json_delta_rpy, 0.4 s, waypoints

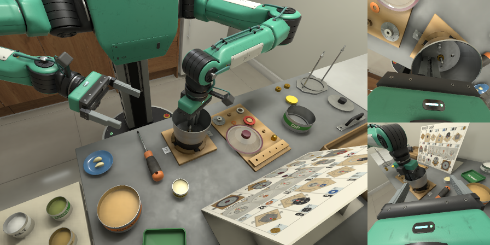R 509 -167 183, 63 73 -26, 76 -65 0, 110. L 535 25 63, -1 0 -100, 42 -91 0, 8. Base. Camera 906 -230 550, -58 35 -74, 46 89 6

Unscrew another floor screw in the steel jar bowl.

{"right": {"position": {"x": 0.2, "y": 0.1, "z": -0.3}}, "left": {"position": {"x": 1.3, "y": 1.3, "z": -2.9}, "rotation": {"roll": 0.3, "pitch": -0.7, "yaw": 53.0}, "grip": 0.00}, "base": {"forward": 0.0, "left": 0.1, "turn_left": 0.0}}
